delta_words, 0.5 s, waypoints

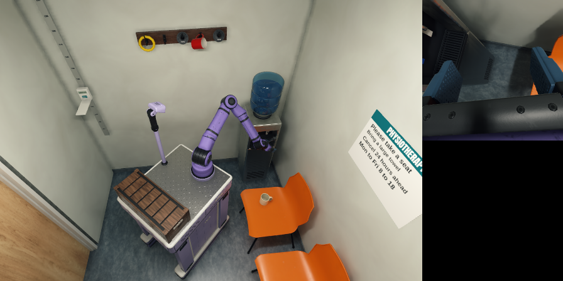R 490 1517 1306, 66 62 42, 47 9 -88, 94. Camera 2479, -1 74 67, 100 2 0

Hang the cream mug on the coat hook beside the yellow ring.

R left 1 down 138 near 148 tipnear 6 cw 15 tipleft 2
